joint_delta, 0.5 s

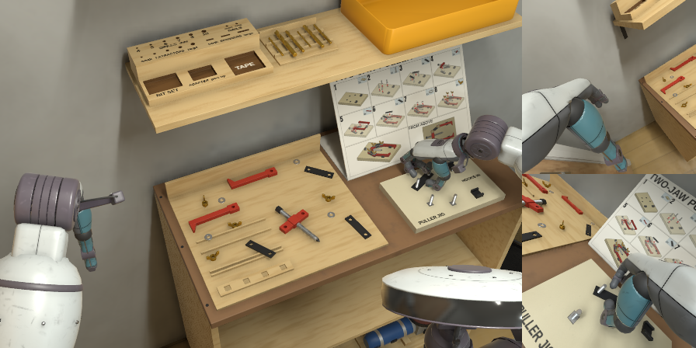R joints 119 79 -81 116 79 -56 20, 705 -372 21, 1 3 -100, 94 34 2, 14, tips 24 35 134, 25 85 136, 9 54 89. L joints 143 79 -68 106 87 -93 26, 643 495 317, 0 0 -100, -100 0 0, 119, tips 22 14 152, 30 -130 154, 6 -130 154. Torso joints 281. Base. Camera -136 444 1195, 64 -26 -72, -40 -92 -2

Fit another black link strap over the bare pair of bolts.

R524494535494533449491499t500500500i500497500m500500502 B500500500
